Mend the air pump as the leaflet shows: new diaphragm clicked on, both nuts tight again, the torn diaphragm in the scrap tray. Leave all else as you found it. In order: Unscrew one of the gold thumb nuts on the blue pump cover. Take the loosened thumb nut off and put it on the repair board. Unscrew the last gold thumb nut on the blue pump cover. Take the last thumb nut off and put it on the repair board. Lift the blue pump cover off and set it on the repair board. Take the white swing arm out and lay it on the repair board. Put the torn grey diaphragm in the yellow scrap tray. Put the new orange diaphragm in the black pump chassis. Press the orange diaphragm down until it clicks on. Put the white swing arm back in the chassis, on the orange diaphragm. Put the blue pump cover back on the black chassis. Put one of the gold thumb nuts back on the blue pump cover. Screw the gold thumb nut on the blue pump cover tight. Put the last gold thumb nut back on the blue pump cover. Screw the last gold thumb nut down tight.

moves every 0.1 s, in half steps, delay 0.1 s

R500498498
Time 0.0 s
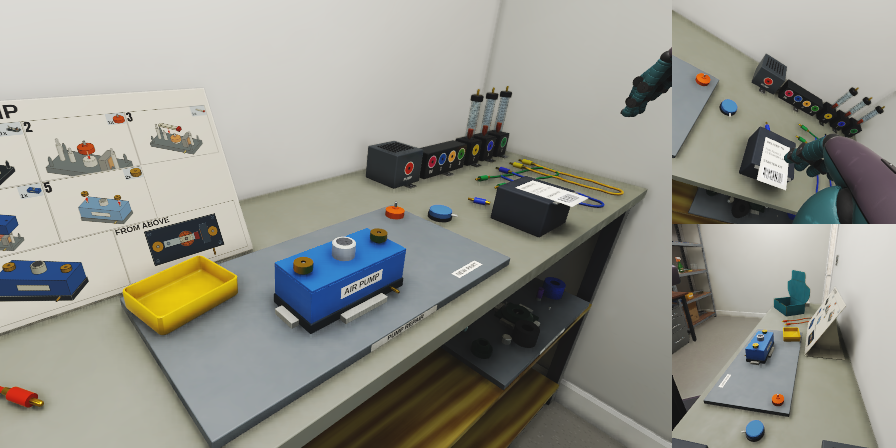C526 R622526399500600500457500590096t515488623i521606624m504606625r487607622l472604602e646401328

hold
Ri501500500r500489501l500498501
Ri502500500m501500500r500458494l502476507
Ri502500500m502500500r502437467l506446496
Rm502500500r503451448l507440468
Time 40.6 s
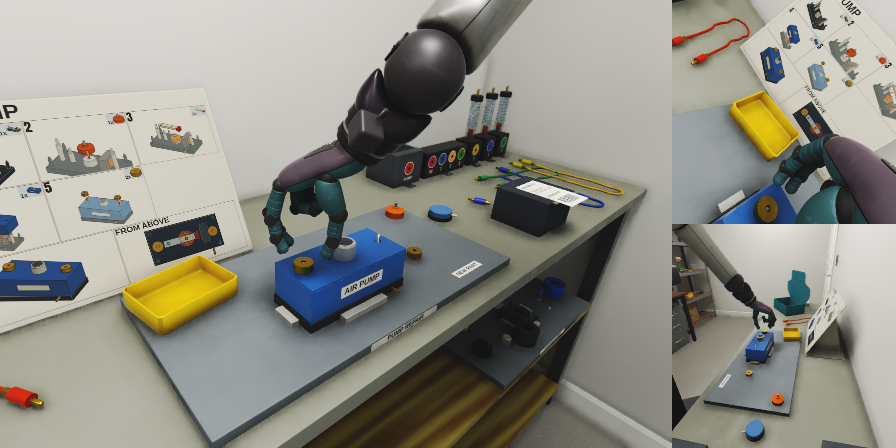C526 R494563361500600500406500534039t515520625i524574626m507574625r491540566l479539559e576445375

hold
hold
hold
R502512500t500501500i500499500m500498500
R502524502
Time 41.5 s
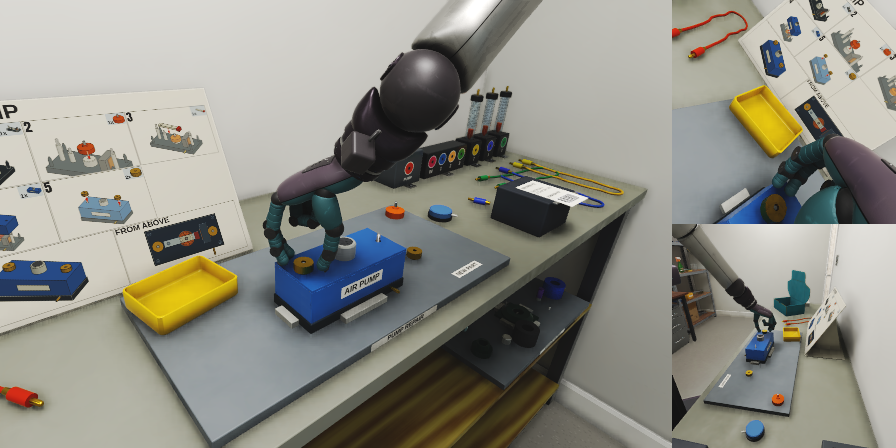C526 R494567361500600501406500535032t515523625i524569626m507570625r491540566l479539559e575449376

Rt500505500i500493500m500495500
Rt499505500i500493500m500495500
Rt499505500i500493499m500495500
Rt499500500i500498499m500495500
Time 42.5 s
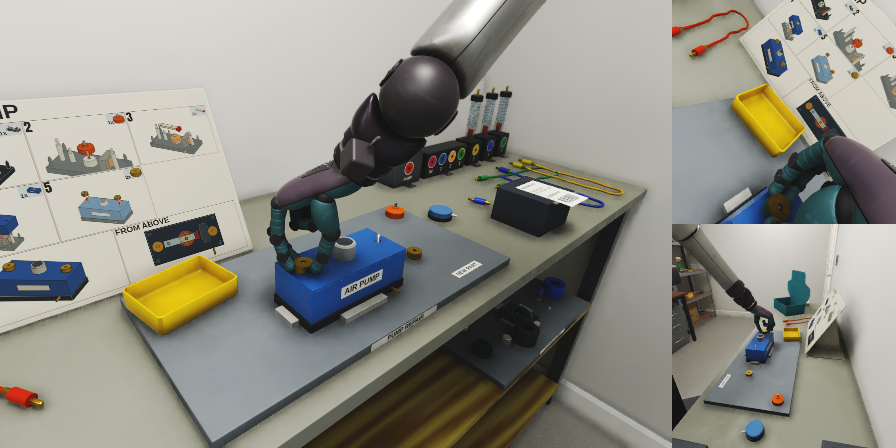C526 R494568361500600501406500535017t515530624i524561626m506562625r491540563l479540556e575451377

R504500500500458500500t501515495l501501498
R504498500500442500500t501516495i498489496r499500497l501501498
R504498500500432500500t501518494m500492497r499500497l500501498
R504498500500430500500t501520494i497488496l500500498
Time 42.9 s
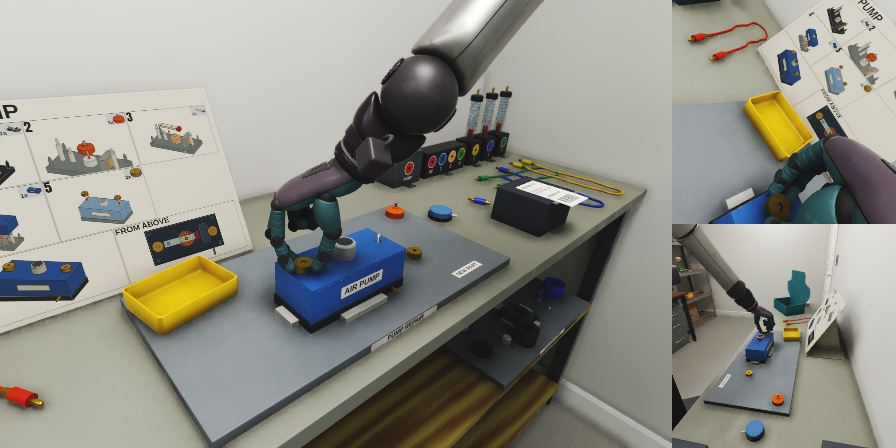C526 R494568361500600501402500518017t516530624i525561626m506562625r490540561l479540554e576449376

R504498500500428500500r500501498l500500498
R504498500500428500500r500501498l500501498
R504498500500430500500m500491496
R504498502500448500500
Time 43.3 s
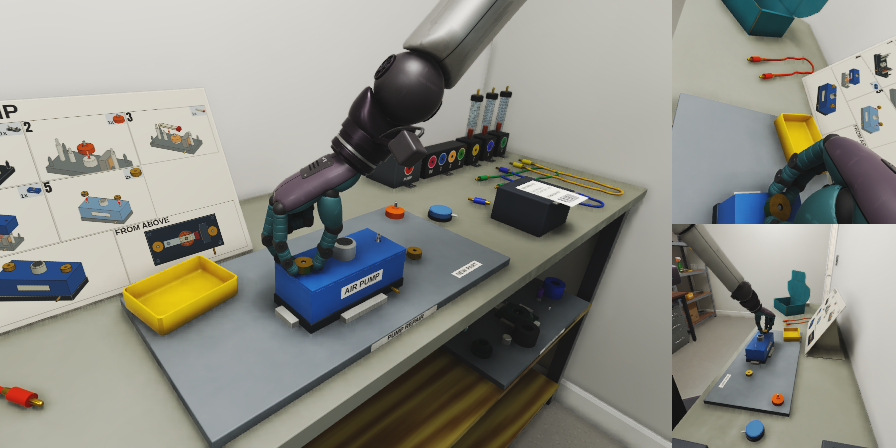C526 R494568361500600500403500475017t516530624i524561626m506562625r490541557l478541551e573447375

Rr500502499
hold
hold
hold
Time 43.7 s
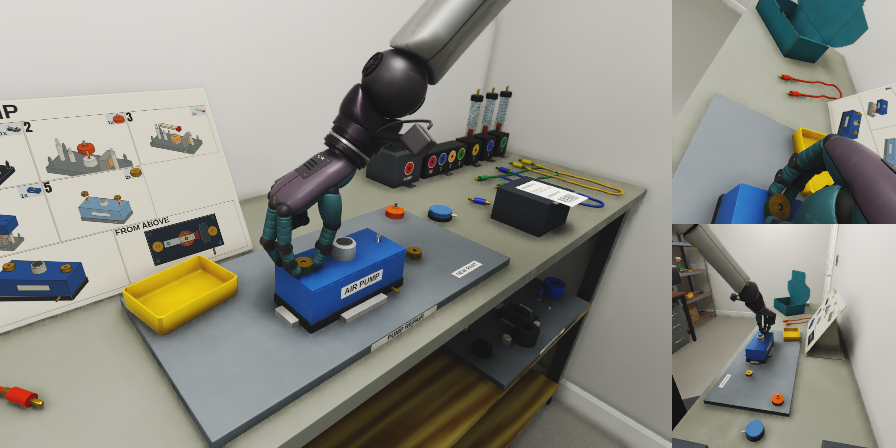C526 R494568361500600500409500458017t516530624i524561626m507562625r490542556l478542551e573447375

hold
R504498500500474500500t499515495i499490496m499493497e484504495
R504498500500444500500t499512497i499491497m499495498
R504498500500412500500t499509497i499492497m500496498
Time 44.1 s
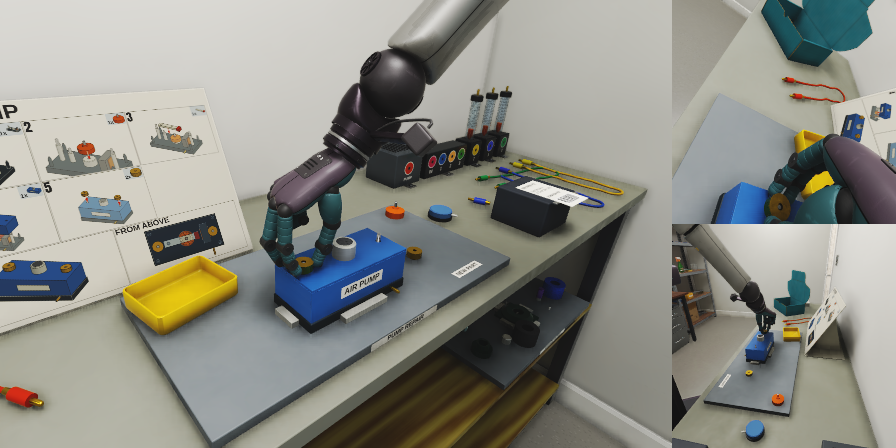C526 R494568361500600500414500448017t515530624i525561626m506563625r490542556l478542551e571448374

R504498500500392500500t500508498i498493498m500496499
R504498502500378500500t500507498i498494498m500497499
R504498502500376500500t500507499i499495499l500500501e422556470
R504498502500384500500t500506499r500500501
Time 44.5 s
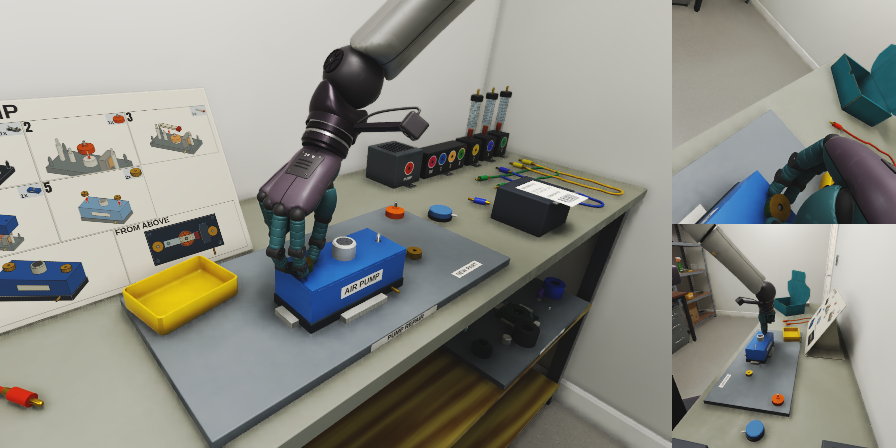C526 R494568361499600500460500408018t515529624i524561626m506563625r490542556l478542551e562455372

R504498502500404498500t500504499i499496499m500498499
R504498500500462498500t500501500i499498500m500499500
R504496500500526498500t500499500i500501500m500501500r500500499l500500499
R504496500500584500500t500497500i500503500m500503500
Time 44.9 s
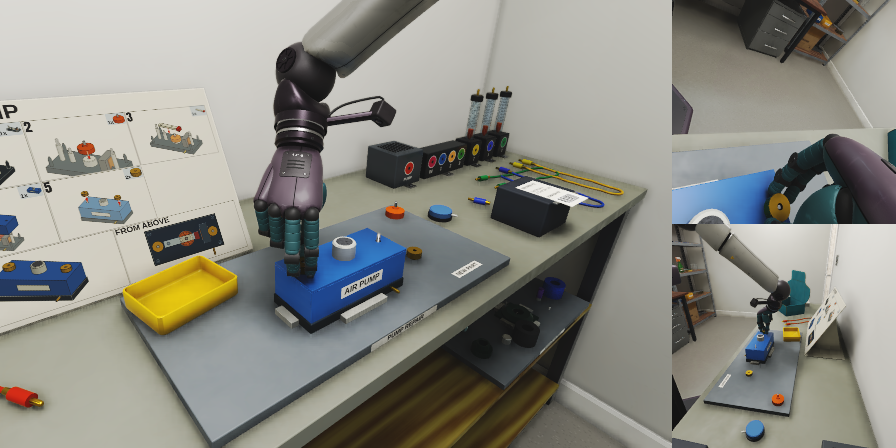C526 R494568361500600500490500400020t515528625i524562627m506564626r490542557l478542552e556458369

R504496500500622500500t500495500i500505499m500505500
R502496498500640502500i500509499m500506500r500498503l501498503
R502496496500648502500i499506499m500504500r500498506l500499503
R504496496500652500500i499503500m500501500r500500505l501498506
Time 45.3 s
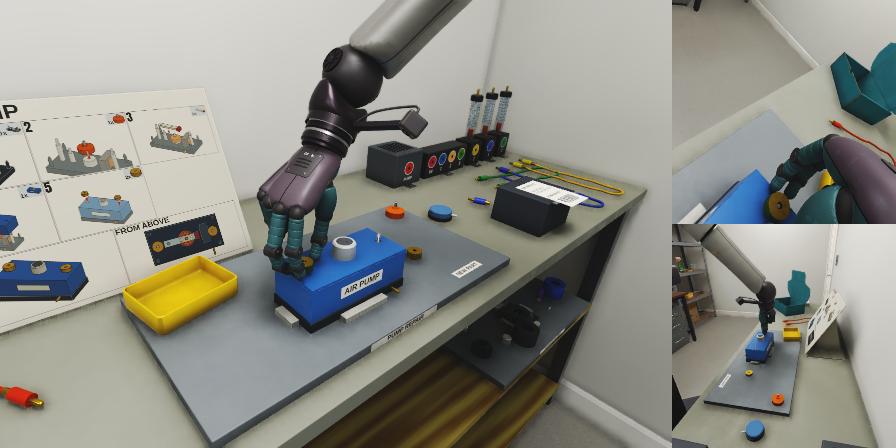C526 R494568361500600500429500430032t515524625i524570625m506570625r490540559l478540553e568450373

R504496498500654500500r500500503
R506498498500654500500i500499500r500500502l500500503e543502517
R506498498500652500500r500500502l500500502
R508498499500652500500t500501500r500500502
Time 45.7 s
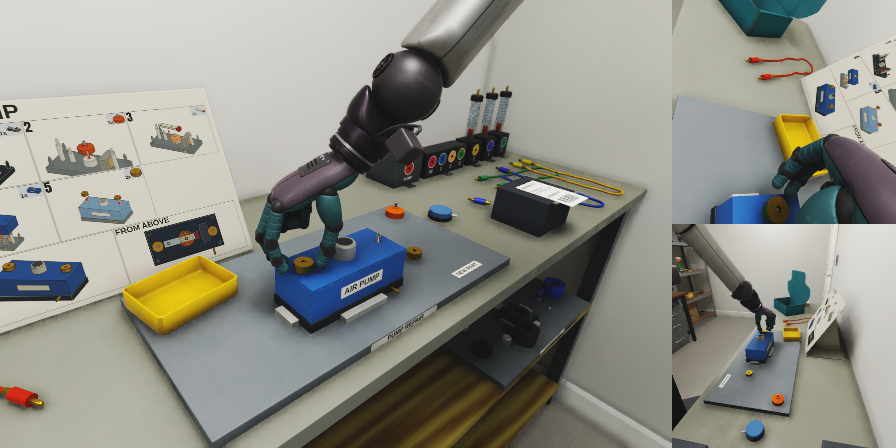C526 R493568361499600500400499495032t515523625i524570626m506570625r490541563l478539558e574447375

R508498499500652500500r500500502e474562504
R506498496500652500500r500500502l501500501e446564492
R504498496500652500500
R504498494500652498500l500500501e414566469
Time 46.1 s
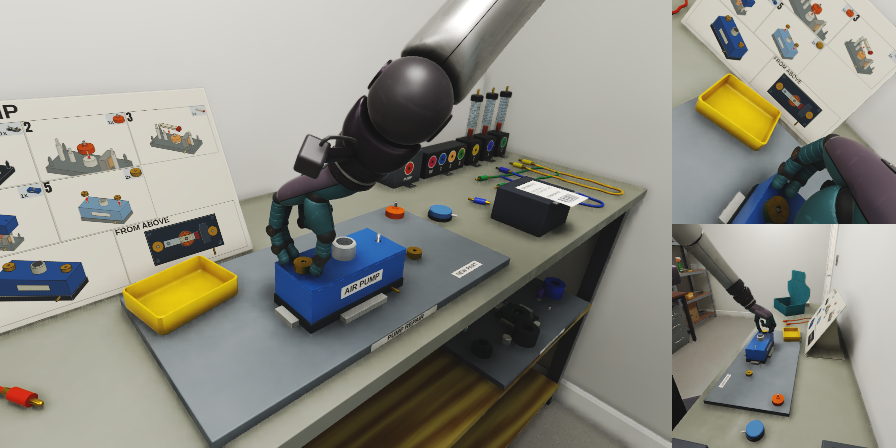C526 R493568361499600499429500571031t515524625i524570625m506570625r490541565l479539559e573454377

R504498494502652498500
R504498494500652498500
R504498494500650498500e423574456
R504498496500652498500
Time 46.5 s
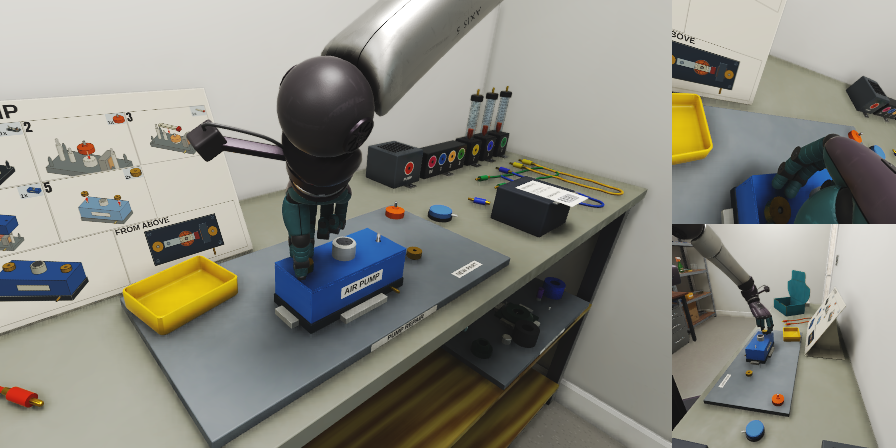C526 R493568361498600500504500600031t515524625i524570625m506570625r490541566l478539560e559464371

R504498494500652498500
R504498496498652498500
R504500496498648498500t500506500i500495500m500495500
R506500498498634498500
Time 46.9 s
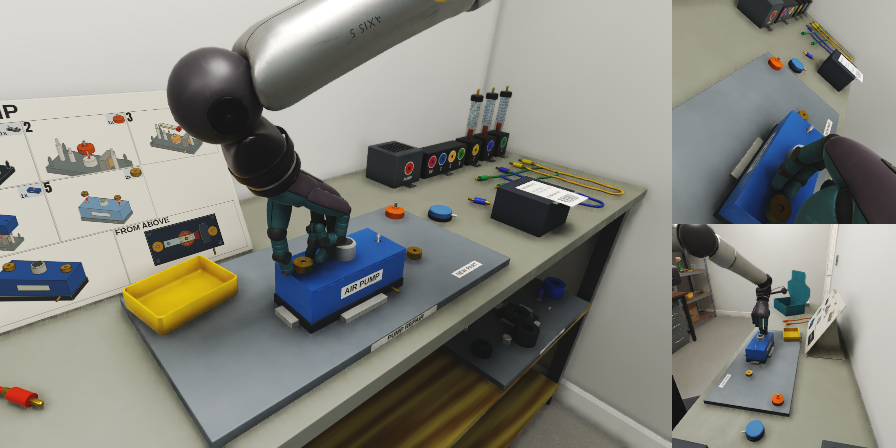C526 R493568361499600500577501564030t515524625i524570625m506569625r490541566l478539560e550476365

R506502498498610498500t500506500i500495500m500495500
R504500498500546498500t500505500i500494500m500494500
R502500498500478500500t500501500m500499500
R500498498500416500500i500494499
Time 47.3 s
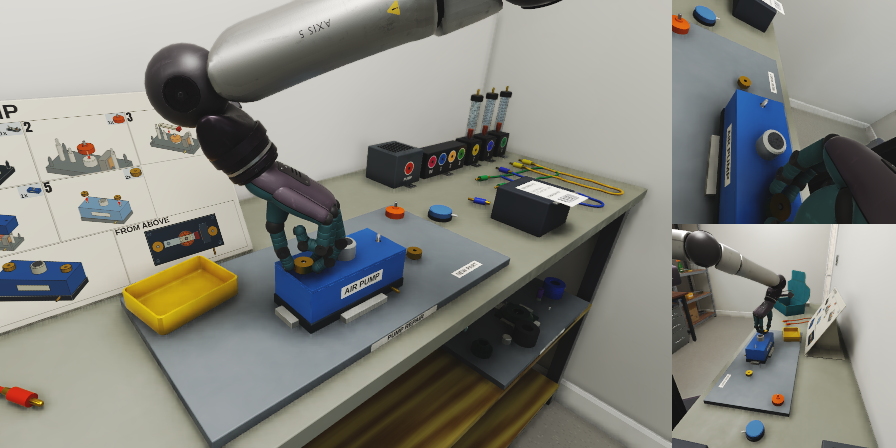C526 R494568361500600500598500518019t514530625i524563626m506564626r490541566l478539560e547483362

R500498496500380500500t501507498i499498499m500497498l500500499
R502500496500360500500m500495498r500500498l500500497
R502498496502352500500r500500497
R504498496502350500500i500497499m500496499l501500497
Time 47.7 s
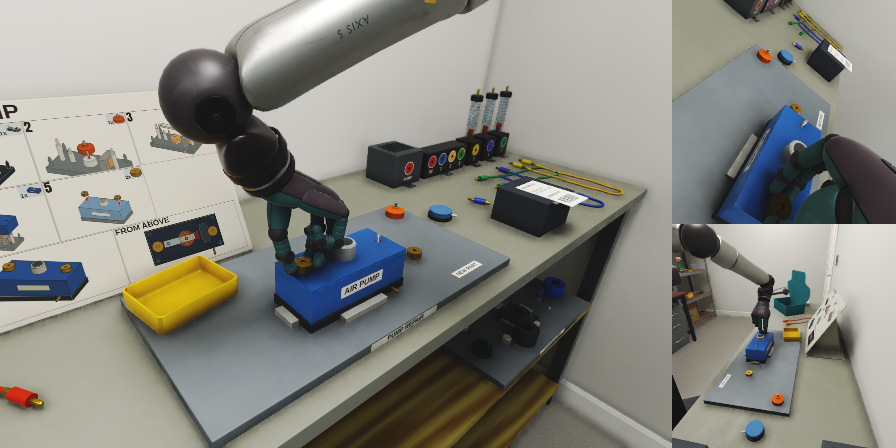C526 R493568361499600500561500579018t515531625i523563626m506564625r490541564l478539557e550473365

R504498496502350500500r500500497l501501498e553432536
R504498496500350498500
R506498496500350498500
R506498496500350500500e583436538
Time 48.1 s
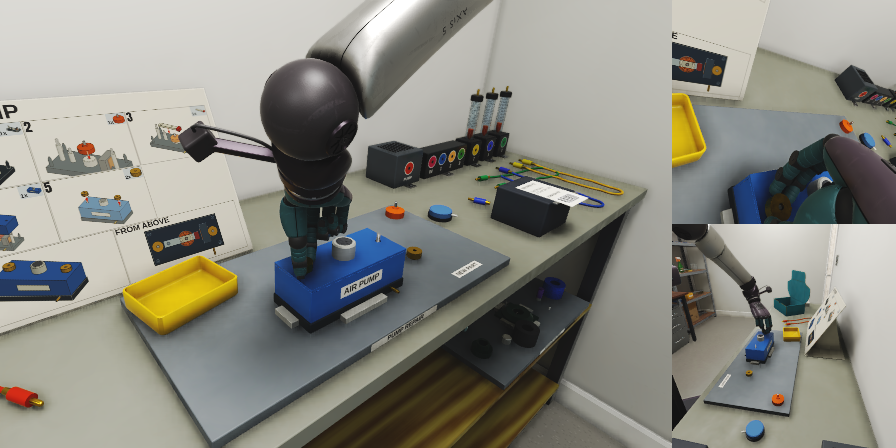C526 R493568361500600500483500599018t515530625i524562625m506563625r491541561l479540555e559462371

R506498496500350500500
R506498496500350500500e586448531
R506498498500350502500
R506498498500350502500t499507498m500498499
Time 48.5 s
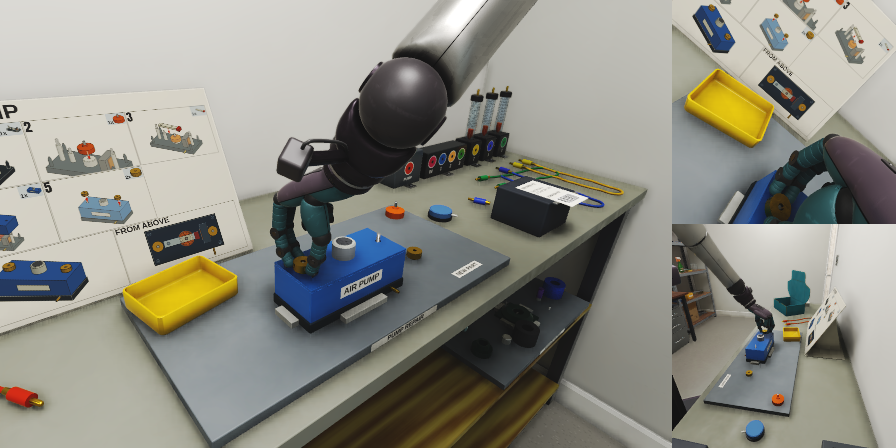C526 R494568361501600500416500554018t515530625i524562625m506563625r491541561l479540555e572452376

R508498501500350502500
R506498500500350502500
R506498500500350500500
R506498502500350500500e457516487
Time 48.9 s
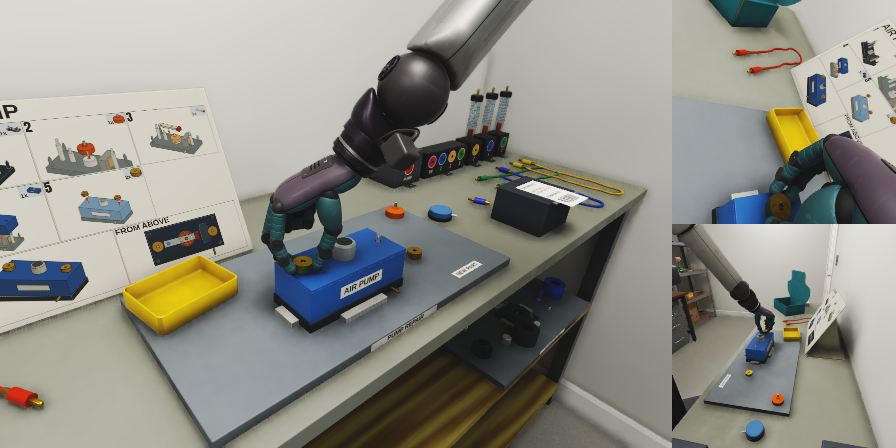C526 R494568361499600501403500474018t515530625i524562625m506563625r491541561l479540555e574447375

R504498502500350498500
R504498502498350498500
R502498502498352498500
R502498500498364498500
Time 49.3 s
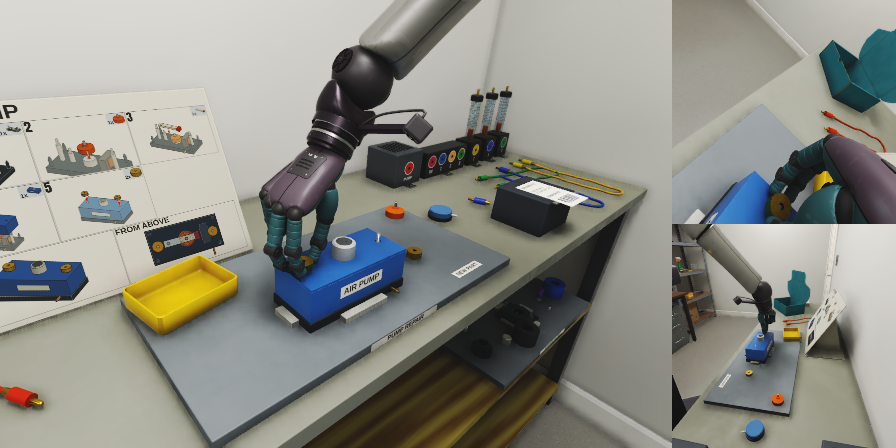C526 R494568361499600501454500411018t515530624i524562625m506564625r491541561l479540555e564453372

R502498500498384498500
R502498498500422498500
hold
R502498498500484500500
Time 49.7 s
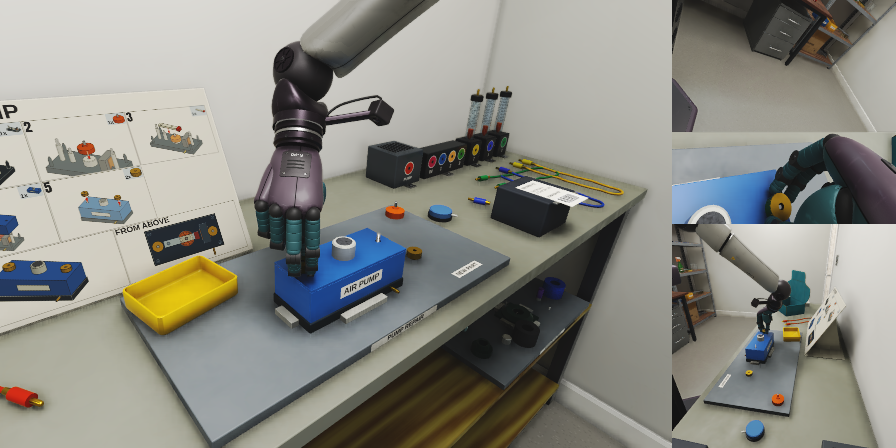C526 R494568361500600500501500400018t515530624i524563625m506564625r491541561l479540555e555460368

hold
Rt499506499
hold
R502498498500504500500t499504499
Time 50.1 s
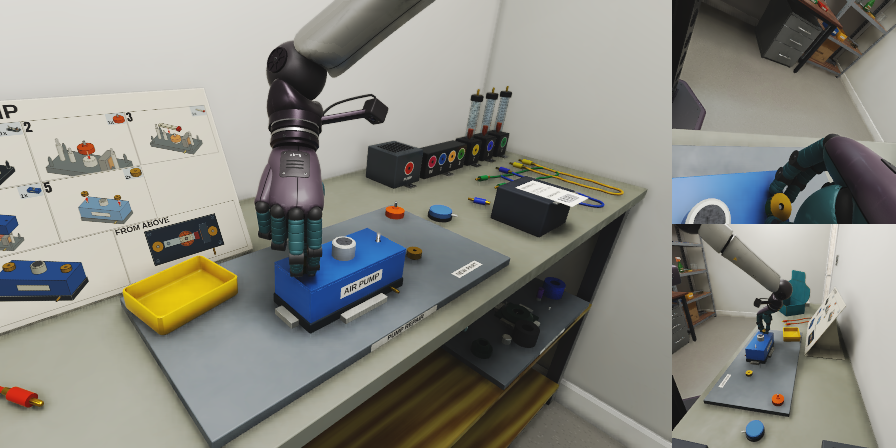C526 R494568361500600500505500400018t514530625i524562625m506564625r491541561l479540555e554461367

R504498498500530500500t500502500i500499500m500499500
R504496498500564500500t500499500i500501500m500501500
R504496500500600500500t500497500i500504500m500504500
R504496498500626500500t501495500i500506500m500505500e576440532
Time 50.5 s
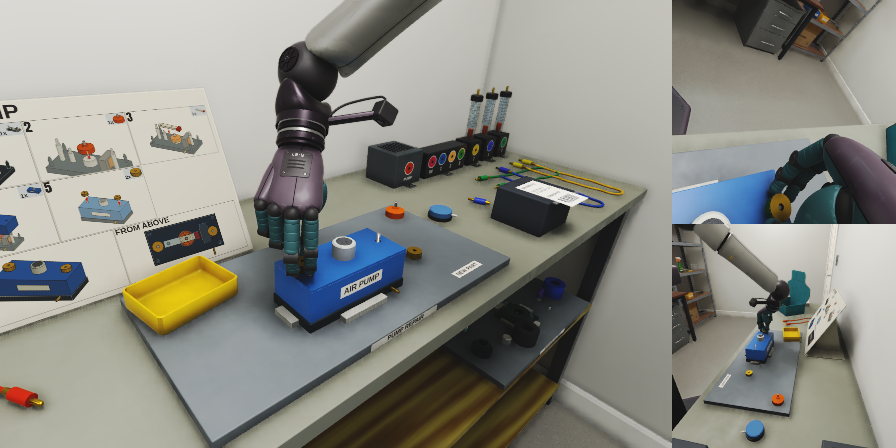C526 R494568361500600500486500401020t514529625i524563625m506565626r491541561l479540555e557459369

R504496498500642502500t501495500i500506500m500505500r500500502l500500502
R504496498500650502500t501497500l500499502
R504496498500652502500m500501500l500499503
R504498498500652502500r500500502
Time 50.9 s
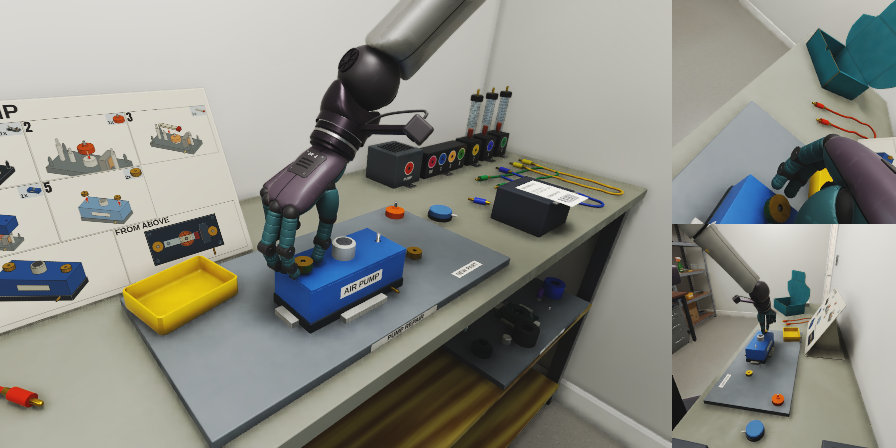C526 R494568361500600500422500438031t515524625i524569625m506570625r491541563l479539557e568450374

R506498500500652500500l500500502
R506498500500652500500r499500502e523524516
R506498500500652500500
R508498499500652500500
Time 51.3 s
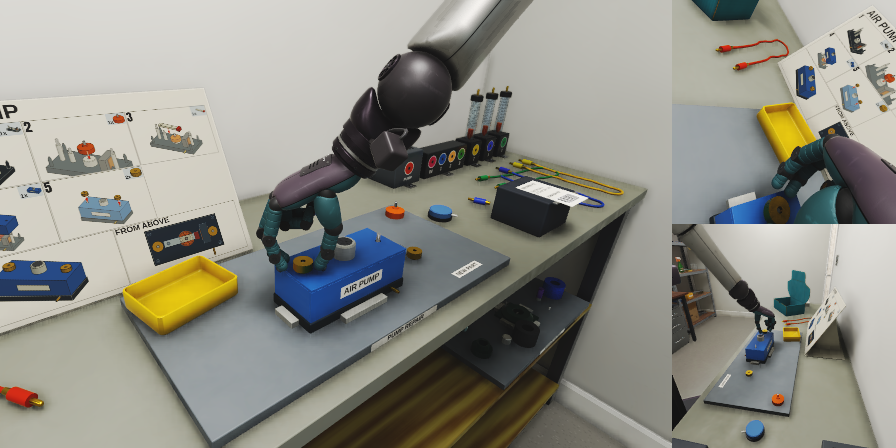C526 R493568361499600500401499516031t515524625i524570625m506570625r490541565l479539559e575447375

R508498499500650500500
R506498496502650498500e422558476
R504500496502650498500
R502500496502652498500e411568461
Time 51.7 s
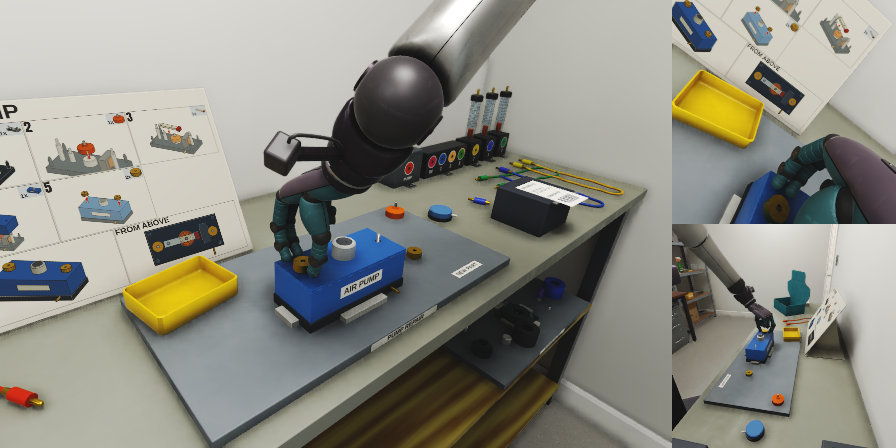C526 R493568361499600499445500584031t515524625i524570625m506570625r490541565l479539560e569455375

R502498496500652498500
R504498496500652498500
R504498496500650498500
R504500494500650498500e449580462
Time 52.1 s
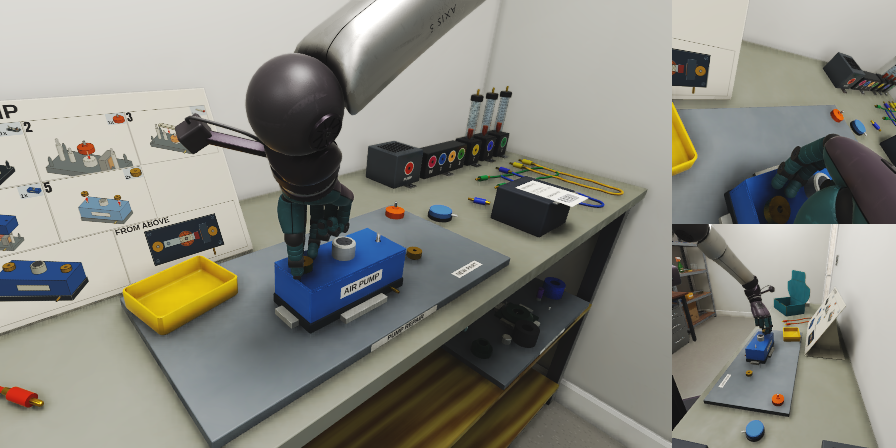C526 R493568361499600500535500594031t515524625i524570625m506570625r490541565l479539560e553468368

R502500496498650498500
R504500496498648498500t500506500i500495500m500495500
R506500498498636498500
R506502498500612498500t500506500i500495500m500494500e482530479
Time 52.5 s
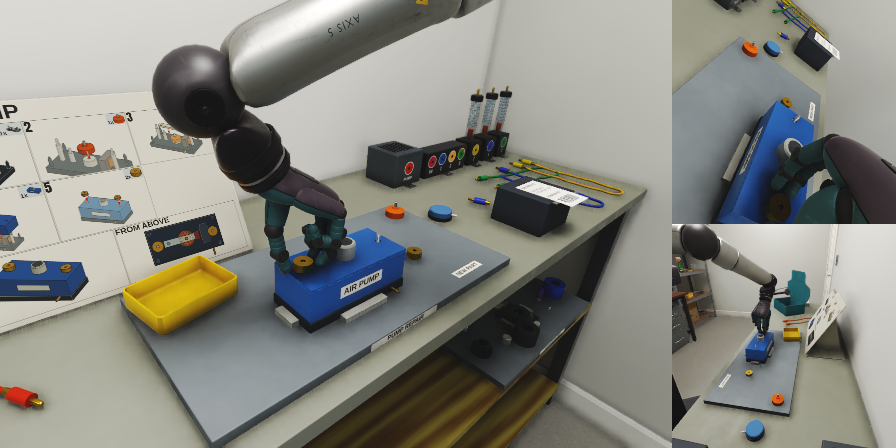C526 R493568361499600500588501547026t515526625i524567625m506567626r490541565l479539560e549478364

R504500498500548500500t500506500i500495500m500494500
R502500498500478500500t500501500i500495500m500495500
R500498498500416500500i500494500m500499499
R500500498500378500500t501507498i499498499m500497498
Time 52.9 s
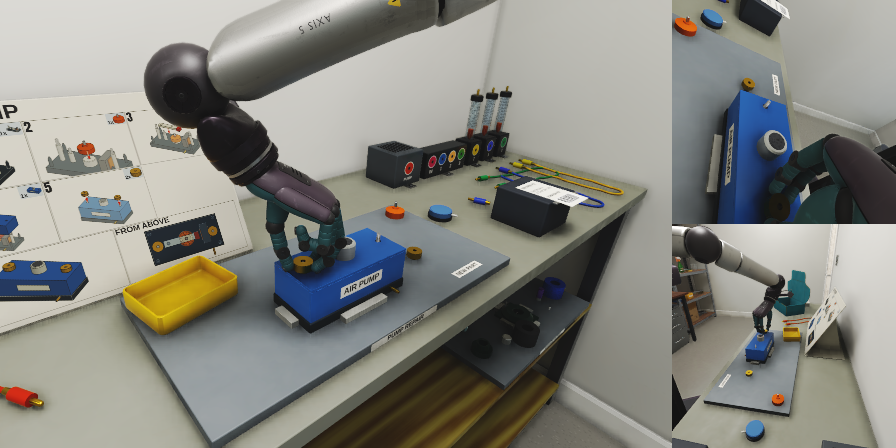C526 R494568361500600500594500533019t515528625i525562626m506563626r490541565l479539560e547478362

R500498498500360500500t500509498r500500498l500500498
R502498498500352500500t500508498r500500497
R504498498502350500500t500506499i499497499l501500497
R504498496502350500500r500501497
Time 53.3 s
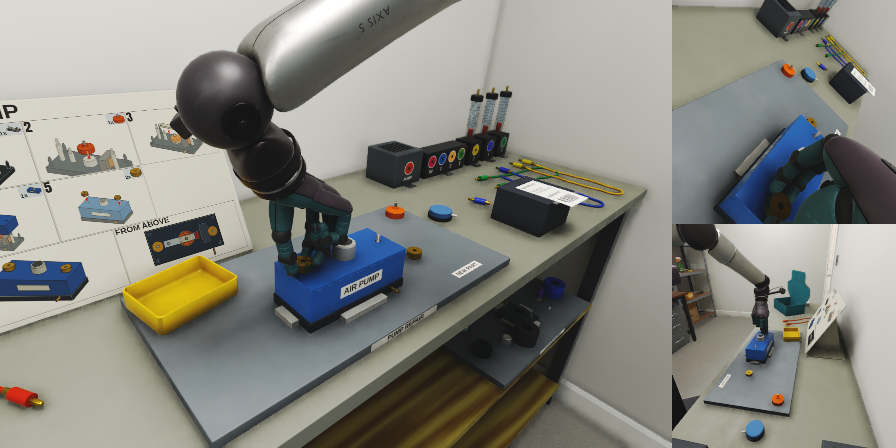C526 R493568361500600500553500585018t515530625i524563626m506563625r490541563l478539558e549471364

R504498496502350500500l501501498e565432539
R504498496500350500500
R506498496500350500500
R506498496500350500500e586442535
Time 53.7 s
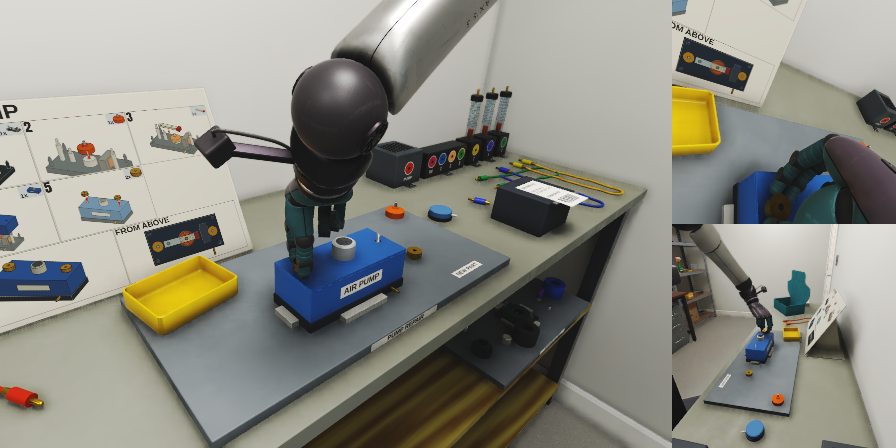C526 R493568361500600500463500593019t515529625i523562625m506563625r490541561l479540555e561457372

R506498496502350500500
R506498496502350500500t499507498
R506498496500348502500
R506498498500348500500
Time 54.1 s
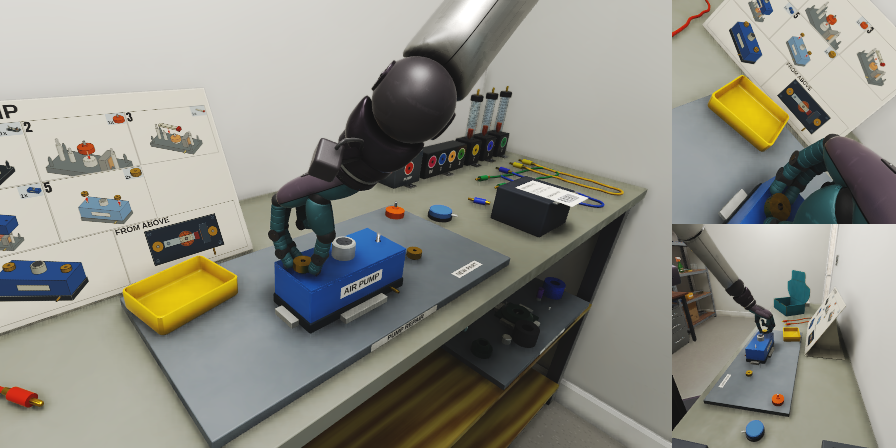C526 R494568361500600501407500536018t515529625i523562625m506563625r490541561l479540555e572448375

R506498500498350500500
R506498500500350500500e492508499
R506498500498350500500
R506498500498350500500
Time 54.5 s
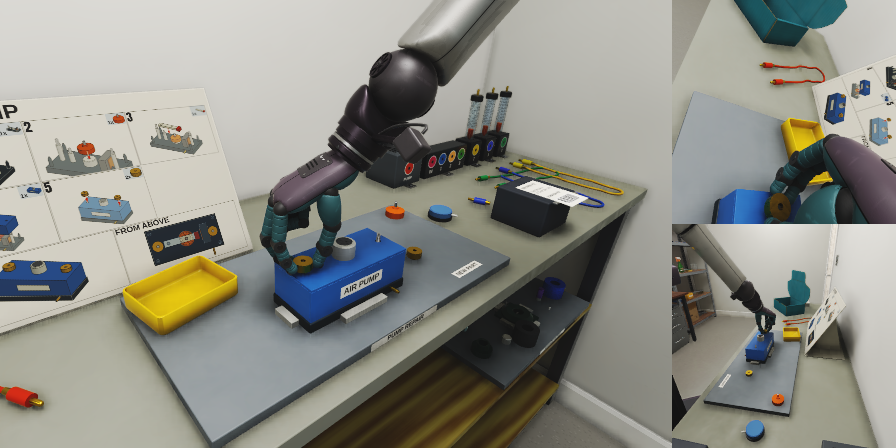C526 R494568361500600501407500464018t515529625i523563625m506563625r490541561l479540555e574447375

R506498500498350500500
R504498500498352498500
R504498500500364498500
R504498498500384498500
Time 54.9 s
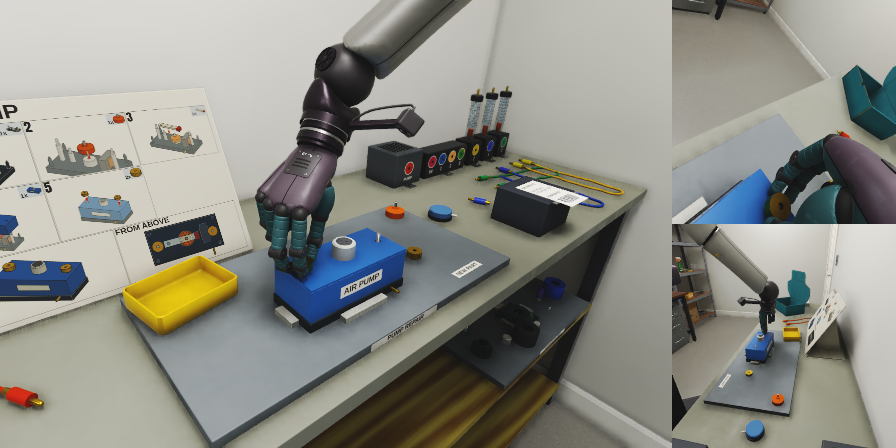C526 R494568361499600501463500407018t515530625i523563625m506563625r490541561l479540555e565455373

R504498498498422498500
hold
hold
hold
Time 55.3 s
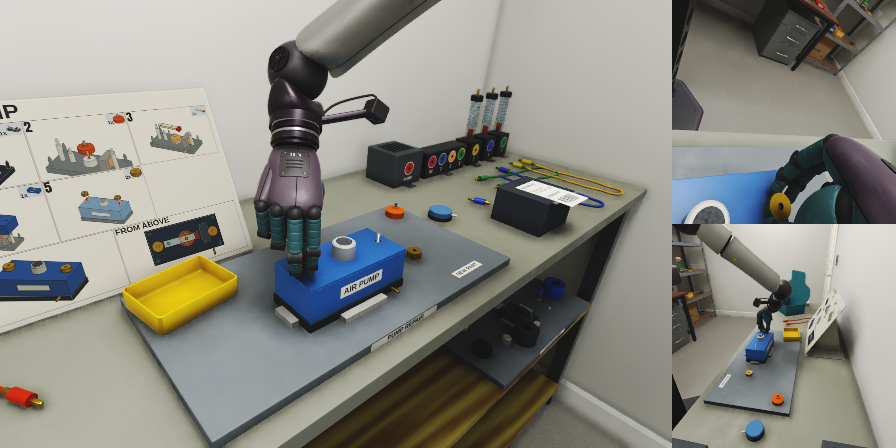C526 R494568361500600500504500400018t515530625i523563625m506563625r490541561l479540555e556462369

hold
hold
R504498498500530500500t499505499i500498500m500498500
R504496500500564500500t500502500i500499500m500499500e541468521
R504496500500602502500t500499500i500501500m500501500
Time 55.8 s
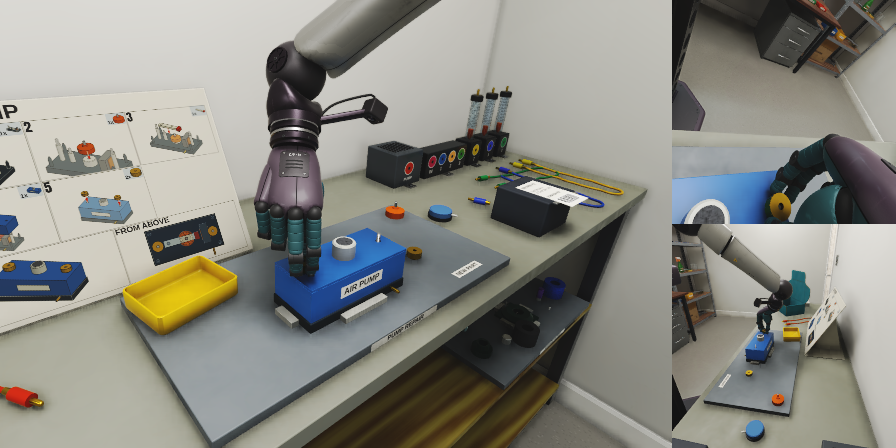C526 R494568361500600500498500400019t514529625i524563626m506563626r490541561l479540555e558460370

R504496500500628502500t501497500i500504500m500503500
R502496498500642502500t501495500i500506500m500505500
R504496498500650500500t501495500i500506500m500505500r500500502l500500502
R504496498500652500500i500503500
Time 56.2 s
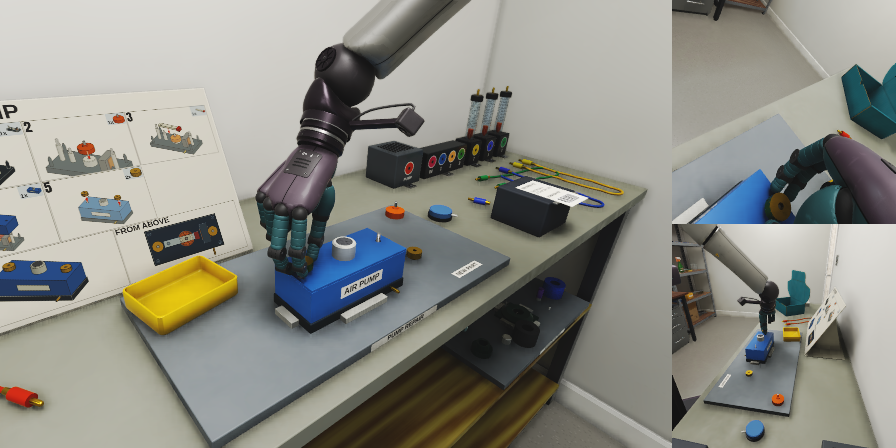C526 R494568361500600500444500417025t514526625i524566626m506567626r490541561l479540555e567453374

R504496498500652500500t500499500r500500502
R504496498500652502500r500500502l500500502
R504498498500652502500r500500502e506508504
R506498500502652500500l500499501e484526501
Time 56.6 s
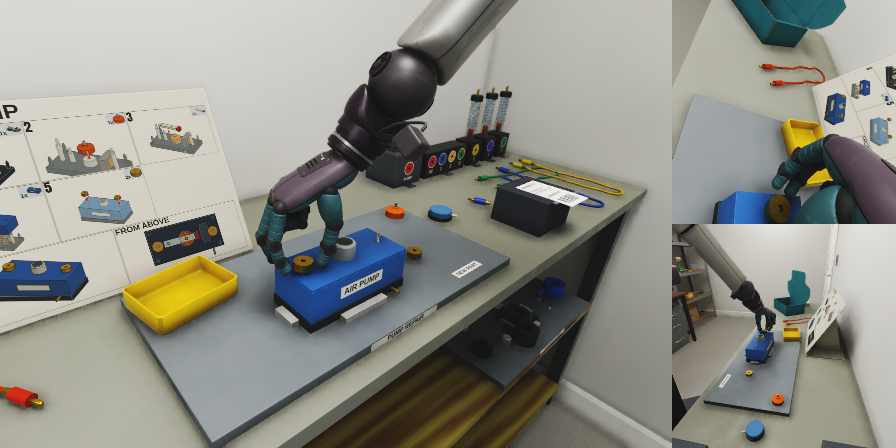C526 R494568360500600500401500485032t515523625i524570626m506570626r490541563l479540558e574446375

R506498500500652498500r500499501
R506498498500650498500r500499501l501499501e433546481
R504498496502650498500
R504498496502650498500e414560467
